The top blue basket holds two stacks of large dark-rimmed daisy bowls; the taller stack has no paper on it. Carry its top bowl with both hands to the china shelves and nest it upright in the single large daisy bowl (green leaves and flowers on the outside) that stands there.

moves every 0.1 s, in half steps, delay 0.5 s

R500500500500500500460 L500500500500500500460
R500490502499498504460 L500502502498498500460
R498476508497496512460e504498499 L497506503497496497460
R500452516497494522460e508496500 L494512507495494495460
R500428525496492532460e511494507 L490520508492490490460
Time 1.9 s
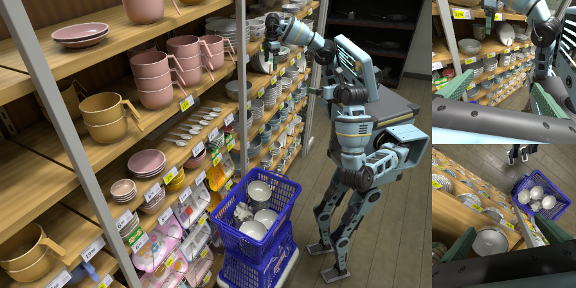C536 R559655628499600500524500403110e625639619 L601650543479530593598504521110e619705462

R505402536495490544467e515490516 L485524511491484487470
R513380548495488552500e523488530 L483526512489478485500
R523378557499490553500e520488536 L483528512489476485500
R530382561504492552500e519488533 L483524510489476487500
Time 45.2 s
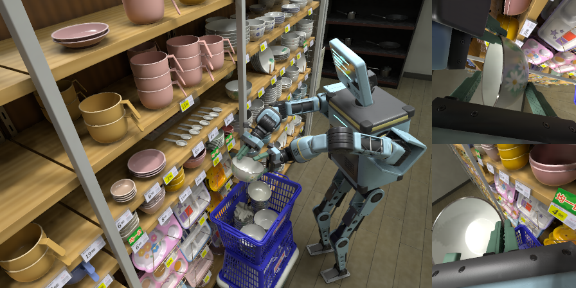C536 R507727526432555452447509584005e570721621 L526733514410500456500600500083e609682491

hold
R500502500500500502506
hold
hold
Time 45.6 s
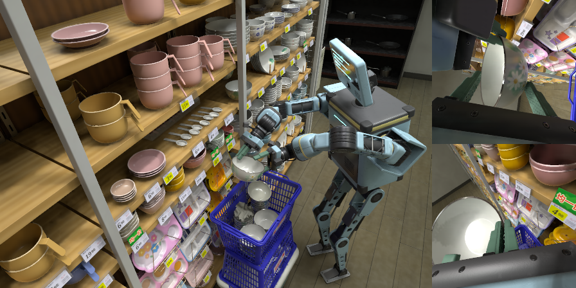C536 R507727526432555452447509585005e570720621 L527732515410505457504600503083e611680489

hold
hold
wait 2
L502496500500500500500
L505494503500500498500
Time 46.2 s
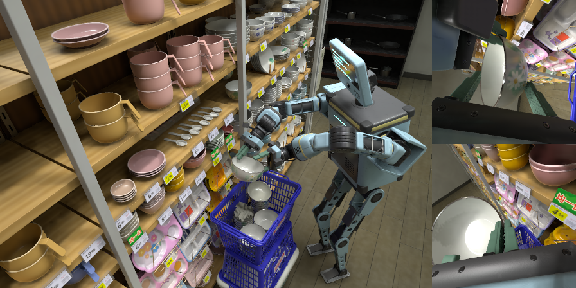C536 R507727526432555451447510584005e570721621 L527732515410505457504600503083e611680489

L507492504502500499500
L507490506502500499500
L507490506502500499500
L507492504503500497500
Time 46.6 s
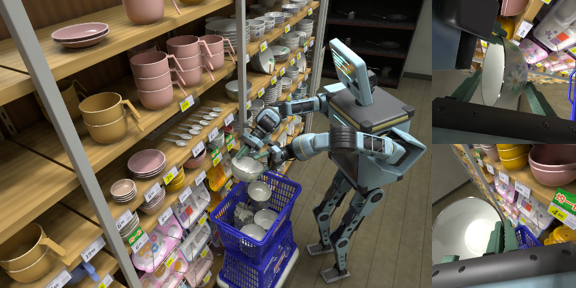C536 R507727526432555452448509585005e570721621 L527732515410505457505600503083e611680489

L506494501
L502496499500498500500
hold
L498500500
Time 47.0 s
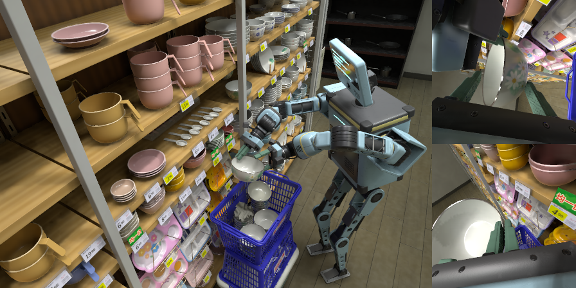C536 R507727526432555452448509585006e570721621 L528731516410508457507600505083e611679489

hold
R502498500500500500490
hold
R502498500500498502500
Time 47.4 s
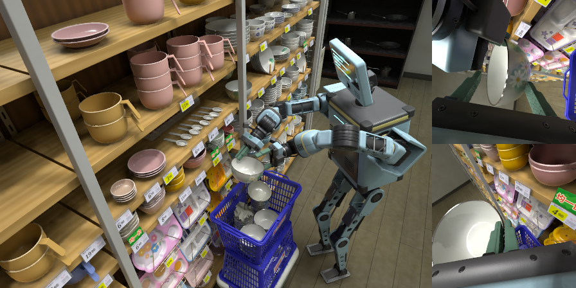C536 R507727525431555452448509585005e570721621 L529730517410511457509599506083e612677489

hold
L502504500
L506514501
L502522500498500501500
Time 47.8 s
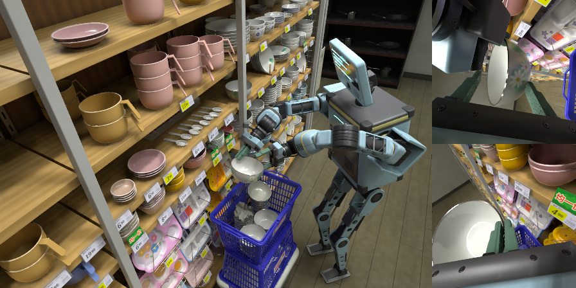C536 R507727526431555453448509585005e570721621 L529730517410511457509599506083e612677489

L493524496497502505500
R500496500498500500500 L485518492496502507500
L482514489496500507500
R502496499 L481508487496500507500
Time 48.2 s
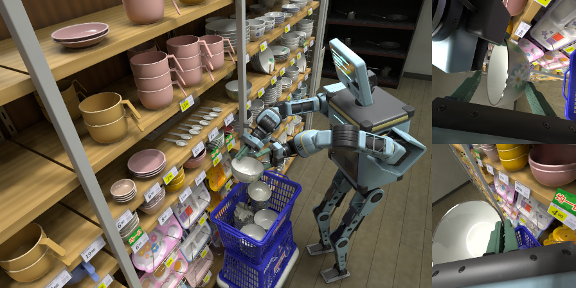C536 R507727526431554452448508585005e570721621 L530730517410510457508599506082e612678489

L482504489497500505500
L487502493497500503500
L495500497
hold
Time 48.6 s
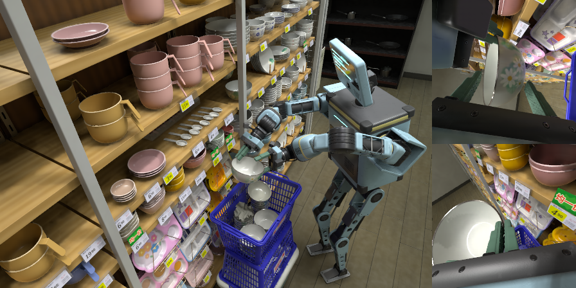C536 R507727526431555452447508585005e570721621 L528735516410506457505600503082e610681489

hold
L500494500e503490503
L500488500
L502486500
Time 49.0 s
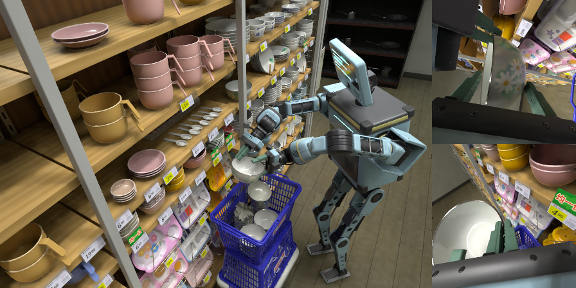C536 R507727525431555452447508585005e570721621 L524735514410501457501600501082e608684490

L502490500
L500494500
hold
hold
hold
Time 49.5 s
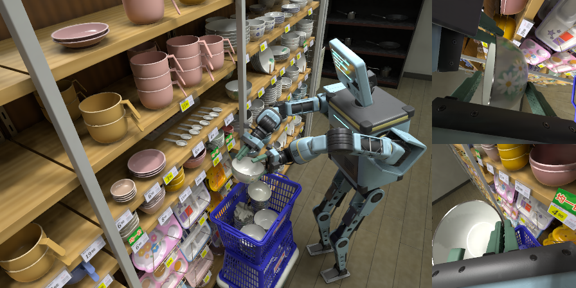C536 R507727525431555452447508585005e570721621 L524734513410501457501600501082e609683490

R500500500500500500506 L500494500
L500492500
hold
L500494502
L503494503500500500500
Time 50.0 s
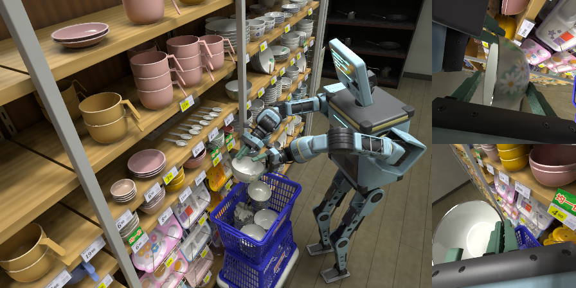C536 R507727526431554452447508585005e570721621 L524733513410502457501600501083e609682490

L507492506502500499500
L507494506503500497500
L507494506503500497500
L507494506503500497500
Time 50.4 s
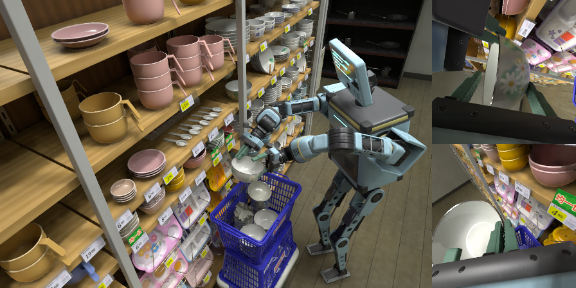C536 R507727526431555452448509585005e570721621 L524733513410502457502600501083e610682490

R500500500500500502506 L507494506503500497500
L507492504503500497500
L507492504503500497500
hold
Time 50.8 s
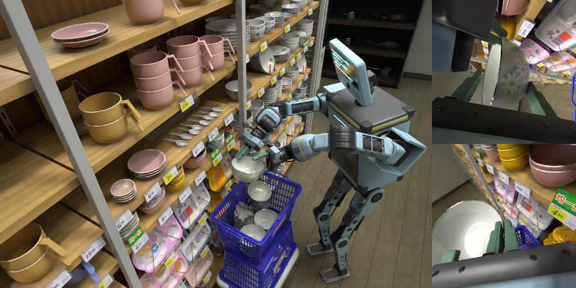C536 R507727526432555452447509585005e570721621 L525732514410504457504600503083e610680490

hold
L500500500500500500500
hold
R502500500500500500490
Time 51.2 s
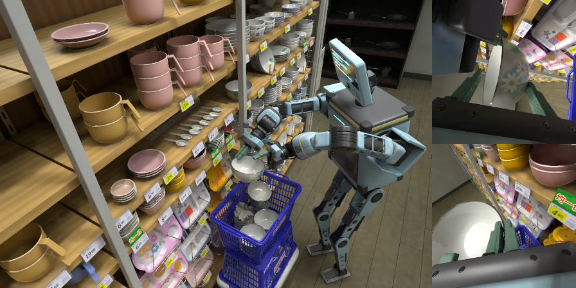C536 R507727526431555452447508585006e570721621 L527731515410509457507600505083e611679489

hold
hold
hold
hold
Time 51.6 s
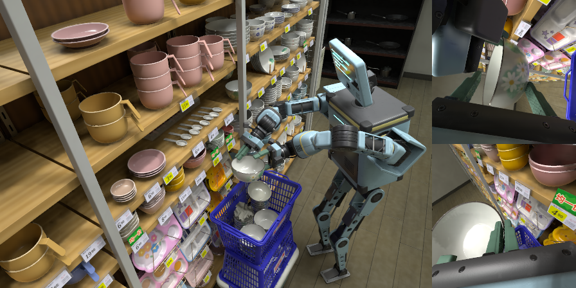C536 R507727526431555452448508585005e570721621 L527731516410510457509599506083e612678489

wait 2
L500508500
L500516500
L497522497497500503500
L495518495494500507500
L496516493492500506500
L494510492492500506496
